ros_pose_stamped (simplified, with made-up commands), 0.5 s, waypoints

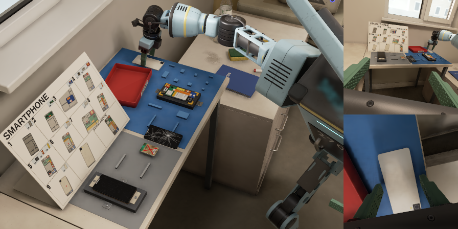R 167 -874 27, 7 -15 -99, -91 -41 0, 68. L 411 107 252, 17 -98 -7, -98 -16 -9, 110. Base. Camera 986 257 1081, -45 -54 -71, -76 65 -1
right_pose: {position: {x: 0.1667, y: -0.8745, z: 0.0272}, orientation: {x: 0.837, y: -0.540, z: 0.071, w: 0.044}}
right_gripper: {position: 0.0683}
left_pose: {position: {x: 0.4113, y: 0.1071, z: 0.2523}, orientation: {x: 0.537, y: -0.496, z: 0.541, w: 0.415}}
left_gripper: {position: 0.1100}
base: {forward: 0.0000, left: 0.0000, turn_left: 0.000}

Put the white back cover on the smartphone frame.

right_pose: {position: {x: 0.1678, y: -0.8738, z: 0.0135}, orientation: {x: 0.837, y: -0.540, z: 0.071, w: 0.045}}
left_pose: {position: {x: 0.4113, y: 0.1069, z: 0.2523}, orientation: {x: 0.537, y: -0.496, z: 0.541, w: 0.415}}
